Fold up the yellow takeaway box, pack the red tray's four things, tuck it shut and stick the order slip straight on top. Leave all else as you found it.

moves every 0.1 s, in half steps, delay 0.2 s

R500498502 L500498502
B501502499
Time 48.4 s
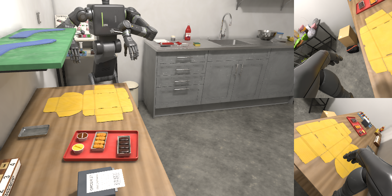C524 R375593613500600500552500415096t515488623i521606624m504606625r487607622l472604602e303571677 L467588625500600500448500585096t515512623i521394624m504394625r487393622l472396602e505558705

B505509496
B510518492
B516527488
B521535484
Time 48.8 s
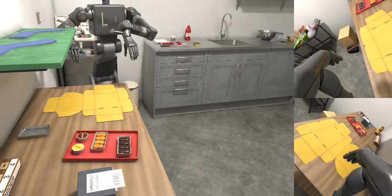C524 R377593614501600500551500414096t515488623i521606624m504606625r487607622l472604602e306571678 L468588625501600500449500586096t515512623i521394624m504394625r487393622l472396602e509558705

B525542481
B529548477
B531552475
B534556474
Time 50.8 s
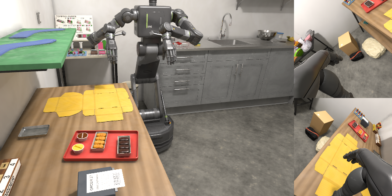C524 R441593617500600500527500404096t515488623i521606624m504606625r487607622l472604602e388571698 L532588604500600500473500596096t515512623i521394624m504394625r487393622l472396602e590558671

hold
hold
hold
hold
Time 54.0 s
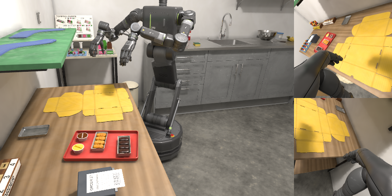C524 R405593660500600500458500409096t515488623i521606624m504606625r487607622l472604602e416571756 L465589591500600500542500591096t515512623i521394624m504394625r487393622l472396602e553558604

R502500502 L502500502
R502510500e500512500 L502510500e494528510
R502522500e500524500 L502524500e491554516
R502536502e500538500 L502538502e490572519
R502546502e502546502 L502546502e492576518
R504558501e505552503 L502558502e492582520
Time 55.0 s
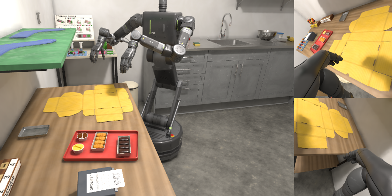C524 R405607660500600500458500409096t515488623i521606624m504606625r487607622l472604602e417585756 L465603591500600500542500591096t515512623i521394624m504394625r487393622l472396602e551582609

R502544500e500546500 L502546500e489562507
R502544500e500548500 L500546502e489562507
R502542500e500548498 L502542500e489562507
R502544500e502548498 L502544500e489564507
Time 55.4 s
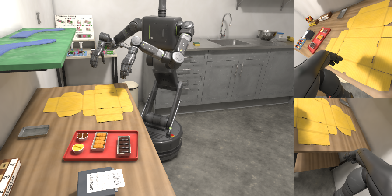C524 R405617660501600500458500409096t515488623i521606624m504606625r487607622l472604602e417594756 L465613591500600500542500591096t515512623i521394624m504394625r487393622l472396602e550595611

R502544500e502546500 L502544500502500500500e489564507
R502542500e500546498 L502544500e487564507
R502542500e502548498 L502544500500500500500e486566509
R502540500e502548498 L502540500e486568509
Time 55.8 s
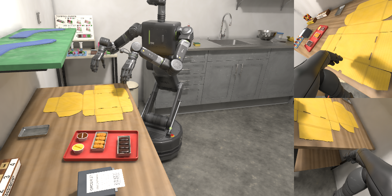C524 R405626660501600500458500409096t515488623i521606624m504606625r487607622l472604602e418604756 L465622591501600501542499591096t515512623i521394624m504394625r487393622l472396602e548607612

R502532500e499546496 L502530500e481564508
R502514500e497532497 L502514500e480548511
L502504500e486528511
Le494508510
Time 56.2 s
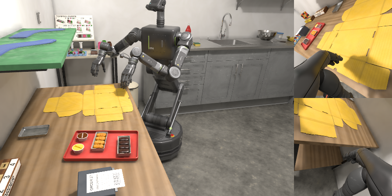C524 R405633660501600500458500409096t515488623i521606624m504606625r487607622l472604602e417613755 L465629591500600500542499591096t515512623i521394624m504394625r487393622l472396602e545620614

L502498502
hold
hold
hold
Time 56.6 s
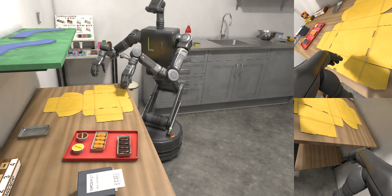C524 R405633660501600500458500409096t515488623i521606624m504606625r487607622l472604602e417613755 L465629591500600500542500591096t515512623i521394624m504394625r487393622l472396602e544621615

R502498498
R505498493498500500500
R507496484
R509494475496500499500
R511492465493498497500e490510472
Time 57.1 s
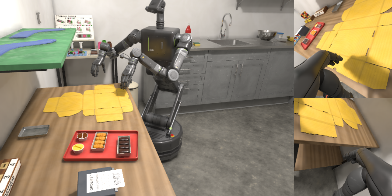C524 R405633659501600499458500409096t515488623i521606624m504606625r487607622l472604602e417613754 L465629591501600500542499591096t515512623i521394624m504394625r487393622l472396602e544621615

R515490456491498496500e488514466
R519486447491498498500e484510456
R520482442491498498500e479504451
R523478437489496498500e476500448
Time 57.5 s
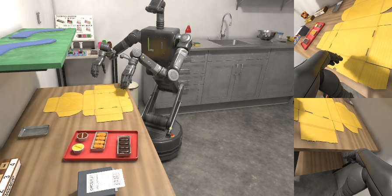C524 R407632652502600495459497409096t515488623i521606624m504606625r487607622l472604602e413614747 L465629591501600500542499591096t515512623i521394624m504394625r487393622l472396602e544621615

R524476433489496498500e475498444
R523470431490496500500e472492441
R523468431490498500500e472486439
R524466433488498503500e472482441
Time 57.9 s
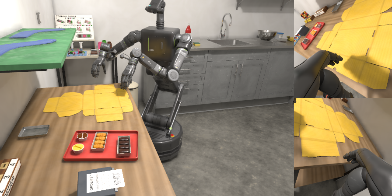C524 R411628639504599489461491408096t515488623i521606624m504606625r487607622l472604602e408614736 L465629591501600500542499591096t515512623i521394624m504394625r487393622l472396602e544621615

R522464436489498505500e473474443
R521462438491498504500e473468443
R518462443491500506500e474464446
R515462447491500506500e475462452
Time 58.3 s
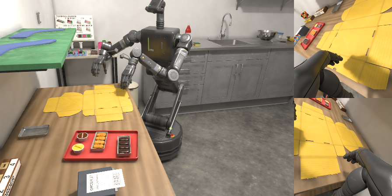C524 R415621625502598482463484409096t515488623i521606624m504606625r487607622l472604602e402609724 L465629591501600500542499591096t515512623i521394624m504394625r487393622l472396602e544621615

R512464454492500508500e476460458
R508464461492502508500e480458464
R503466467494504508500e481458469
R502466471494504508500e484460473
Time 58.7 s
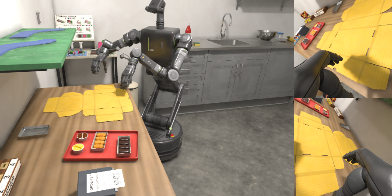C524 R417614615497597477464478409096t515488623i521606624m504606625r487607622l472604602e398601714 L465629591501600500542499591096t515512623i521394624m504394625r487393622l472396602e544621615

R499472476494502508500e489464478
R499474478495502507500e490468482
R498478484495502507500e493472487
R499482488497502505500e494478491
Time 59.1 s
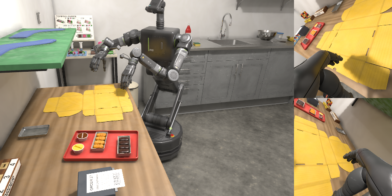C524 R416609609491596474463472411096t515488623i521606624m504606625r487607622l472604602e395594709 L465629591501600500542499591096t515512623i521394624m504394625r487393622l472396602e544621615

R499488494497502503500e497486495
R499492496e497492497
hold
hold
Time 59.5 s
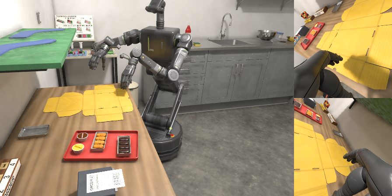C524 R416606606488595472462469413096t515488623i521606624m504606625r487607622l472604602e394591708 L465629591501600500542499591096t515512623i521394624m504394625r487393622l472396602e544621615

hold
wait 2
R505496503
R505494503
hold
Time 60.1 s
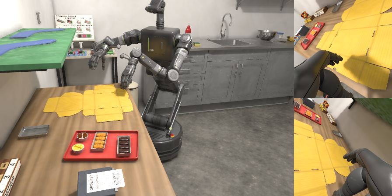C524 R416606606488595472462469413096t515488623i521606624m504606625r487607622l472604602e394590708 L465629591501600500542499591096t515512623i521394624m504394625r487393622l472396602e544621615

hold
hold
R477504479t500504501i500497501m500496500r500496500l500497502 L528486479485518516500t500497501i500503501m500504500r500504500l500503502e569498468
R451510456t500509501i500491501m500491500r500491500l500493504 L553476461474538530500t500491501i500509501m500509500r500510500l500507504e637498451
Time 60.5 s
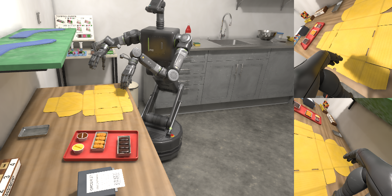C524 R416605606488595472462469413096t515488623i521606624m504606625r487607622l472604602e394590708 L465629591501600500542499591096t515512623i521394624m504394625r487393622l472396602e544621615

R433514437t500511501i500489501m500488500r500488500l500491504 L573470451466550538500t500488501i500511501m500512500r500512500l500509505e678504460
R429514432t500513500i500488500m500488500r500488500l501491504 L573470453466552538500t500489500i500512500m500512500r500512500l501509504
R421520432t500512500i500489500m500488500r500488500l501492503 L571470451466552538500t500489500i500511500m500512500r500512500l501510504
R418524435t500508500i500494500m500493500r500494500l500493502 L571470451466552540500t500488500i500511500m500512500r500512500l500509502e676472506
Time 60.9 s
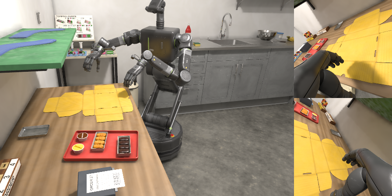C524 R404608595488595472462470412079t515500624i521593626m504594625r488594622l472595607e395591703 L476624581476596484563528573079t515500624i521407626m504406625r488406622l472405607e573621608

R427534441t500510500i500495500r500493500l500493501 L569478452468550538500t500487500i500511500m500512500r500512500l500511501e666452510
R441542450t500503500i500499500m500498500r500498500 L566488454470548538500t500488500i500511500m500512500r500512500l500511500e643432507
R457552463t500503500i500499500r500496500 L554514459474540532500t500490500i500510500m500510500r500505500l500510500e605430503
R469564472t500499500m500499500r500499500 L544548468479530527500t500494499i500503499m500502499r500505500l500505500
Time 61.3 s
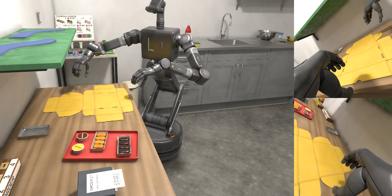C524 R389615584489595472462470412060t515511624i521586626m504587625r488585622l473586609e397593696 L487620572447582478572558539050t515486624i521421626m504421625r488421622l473419609e605613609

R484568485t500502500i500499500m500499500r500498500 L528564477487516517500t500501500i500502500m500502500
R493560495t501514499i500493500m500496500 L514564489t500501500i500501500r500503500l500501500
R498538502t500499500i500500499m500499500 L502542500t501489498i500508499m500505499
R501516504t500496500i500499500m500498500 L499520504t500497500i500502500m500502500r500501500
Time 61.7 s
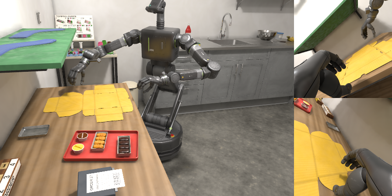C524 R385627579488595472462470412055t515514624i521584626m504585625r488583622l473586609e400598693 L493630566434572478568570523041t515482624i521426625m504426625r488426622l473424609e614603608

R502500502 Lt500492499i500504500m500503500
R502498502 Lt499504501i500497501m500499501
Li500498500
hold
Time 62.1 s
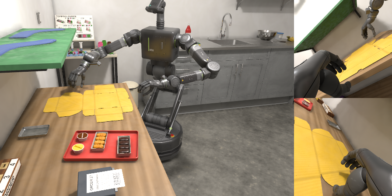C524 R385630580488595471462469413057t515511624i521583626m504583625r488583622l473586609e400599693 L493633567434572478568570523031t515475624i521430625m504429625r488427622l472425609e614604608

hold
L500494502
R498496502
hold
hold
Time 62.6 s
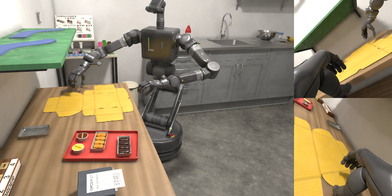C524 R385630580488595472462469413057t515511624i521583626m504583625r488583622l473586609e400599693 L493633567434572478568570523036t515479624i521427625m504428625r488427622l472425609e614604608

hold
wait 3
Le499510506
Le498518511
Le496530517
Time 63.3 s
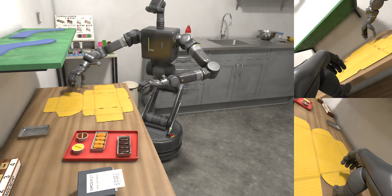C524 R384630580488595472462469413057t515511624i521583626m504583625r488583622l473586609e400599694 L493633567434572478568570523036t515479624i521427625m504428625r488427622l472425609e614604608

Le493540524
Le489552531
L500496502e482562539
Le475568545
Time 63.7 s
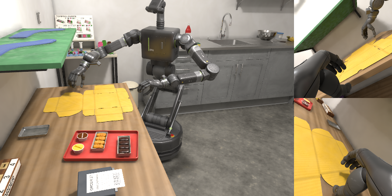C524 R384630580488595472462469413057t515511624i521583626m504583625r488583622l473586609e400599694 L493632567434572478568570523036t515479624i521427625m504428625r488427622l472425609e613612613

Le468570548
Le460568550
Le452566552
Le442564554
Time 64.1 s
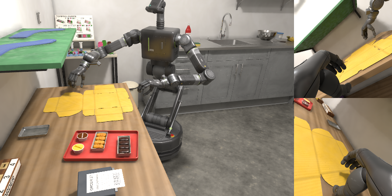C524 R384630580488595472462469413057t515511624i521583626m504583625r488583622l473586609e400599693 L493632567434572478568570523036t515479624i521427625m504428625r488427622l472425609e607625622

Le433562556
Le424556556
Le416550554
L502498500e411542551
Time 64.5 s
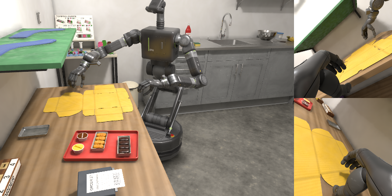C524 R384630580488595472462469413057t515511624i521583626m504583625r488583622l473586609e400599693 L493632567434572478568570523036t515479624i521427625m504428625r488427622l472425609e594638633

Le419530543
L502498502
hold
hold
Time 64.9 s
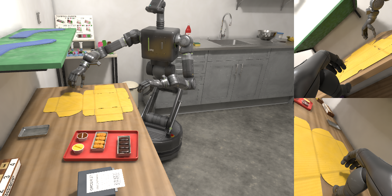C524 R384630580488595472462469413057t515511624i521583626m504583625r488583622l473586609e400599693 L493632567434572478568570523036t515479624i521427625m504428625r488427622l472425609e580644641

hold
hold
hold
Le529492483
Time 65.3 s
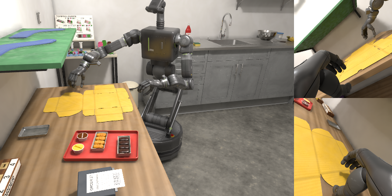C524 R384630580488595472462469413057t515511624i521583626m504583625r488583622l473586609e400599693 L493632567434572478568570523036t515479624i521427625m504428625r488427622l472425609e580644641

Le560480468
L502498500e576468456
Le574462455
Le569458454
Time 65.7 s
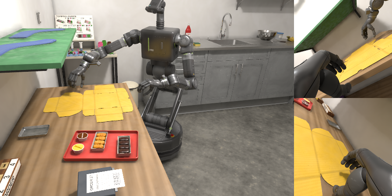C524 R384630580488595472462469413057t515511624i521583626m504583625r488583622l473586609e400599693 L493632567434572478568570523036t515479624i521427625m504428625r488427622l472425609e589640636

Le564454455
Le557450454
Le551446456
Le540450460
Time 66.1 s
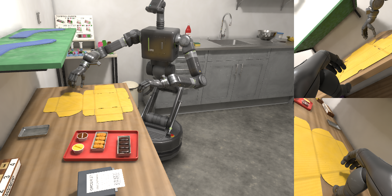C524 R384630580488595472462469413057t515511624i521583626m504583625r488583622l473586609e400599693 L493632567434572478568570523036t515479624i521427625m504428625r488427622l472425609e602631627

hold
hold
L501498504
hold
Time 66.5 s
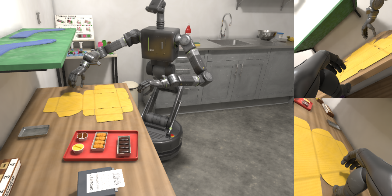C524 R384630580488595472462469413057t515511624i521583626m504583625r488583622l473586609e400599693 L493633567434572478568570523036t515479624i521427625m504428625r488427622l472425609e607625622

hold
R500514500
R498528500
R498536500
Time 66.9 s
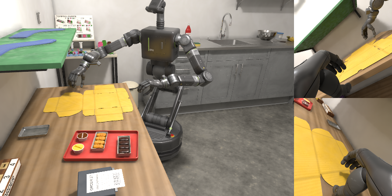C524 R384630580488595471462469413057t515511624i521583626m504583625r488583622l473586609e400599693 L493632567434572478568570523036t515479624i521427625m504428625r488427622l472425609e607625622

R498526500
R498514500
hold
hold
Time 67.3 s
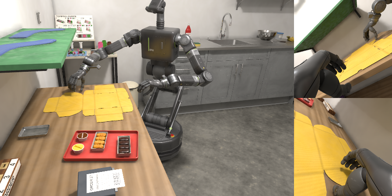C524 R384637579488595472462469413057t515511624i521583626m504583625r488583622l473586609e401601693 L493633567434572478568570523036t515479624i521427625m504428625r488427622l472425609e607625622

R502498502
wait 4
R500500502
R500502502
R502502500
R511502487
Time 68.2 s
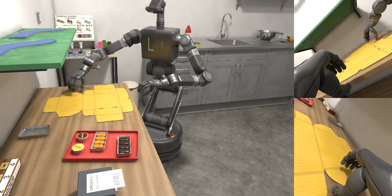C524 R383637580488595472462469413057t515511624i521583626m504583625r488583622l473586609e401602693 L493632567434572478568570523036t515479624i521427625m504428625r488427622l472425609e607625622

R521502475
R531502466
R538502469
R549502481
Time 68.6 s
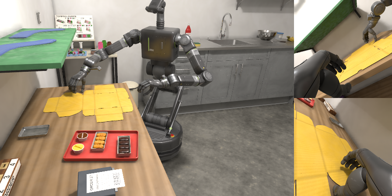C524 R387638575488595472462469413057t515511624i521583626m504583625r488583622l473586609e403603689 L493632567434572478568570523036t515479624i521427625m504428625r488427622l472425609e607625622

R556502494
R560502501
R560502501
R555502500
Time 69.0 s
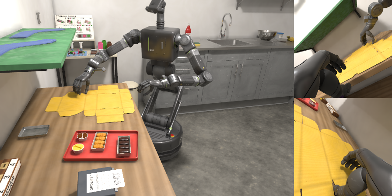C524 R396638573488595472462469413056t514512624i521583626m504583625r488583622l473586609e406605686 L493633567434572478568570523036t515479624i521427625m504428625r488427622l472425609e607625622

R547502500t503497501
R529502500
hold
R503502503t503496500
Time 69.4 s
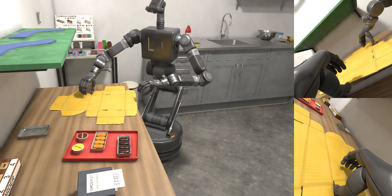C524 R405638572488595472463469413056t514512625i521583626m504583625r488583622l473586609e408608685 L493632567434572478568570523036t515479624i521427625m504428625r488427622l472425609e607625622

hold
hold
hold
R514474497510496498500 L495508503
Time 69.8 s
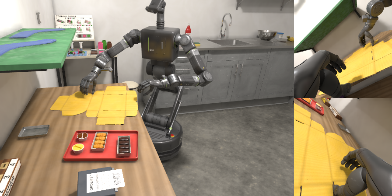C524 R405638572488595472462469413057t515511625i521583626m504583625r488583622l473586609e408608685 L493633567434572478568570523036t515479624i521427625m504428625r488427622l472425609e607625622

R530452487519492494500t502496500 L487518505500502500500
R563452471523490493500t500499500 L483524508
R594480460525490492500t499501500 L485522507498502500500
R609498455525490492500t498502500 L485524507
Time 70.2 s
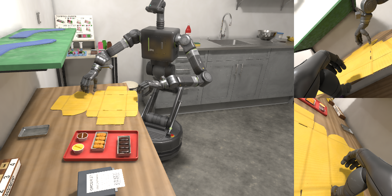C524 R411632570493598481465480408060t517508625i521583626m504583625r488583622l473586609e409603678 L491636567434572479568570522036t515479624i521427625m504428625r488427622l472425609e605626622

R609502455525490492500 L485522507500502500500
R596510462521490493500e555480426 L487520507
R575518471517492494500 L487516507500502500500
R544528484 L487518507
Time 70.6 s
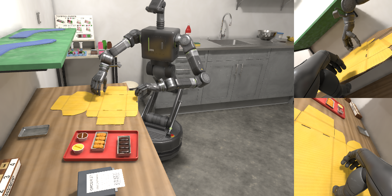C524 R432633561499600498471497404058t515510625i521583626m504583625r488583622l473586609e420600661 L488640569433572479568570522036t515479624i521427625m504428625r488427622l472425609e602628623

R519532494504498499500 L487516507
R502524502 L491510506
hold
hold
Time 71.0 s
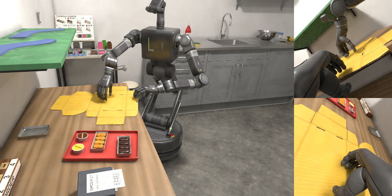C524 R438639559500600502473502404058t515510625i521583626m504583625r488583622l473586609e425600657 L485644570433572480568570521036t515479624i521427625m504428625r488427622l472425609e600630623

R498498502
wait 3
R500504502
R500510502
R500514502 L500498502500502500500
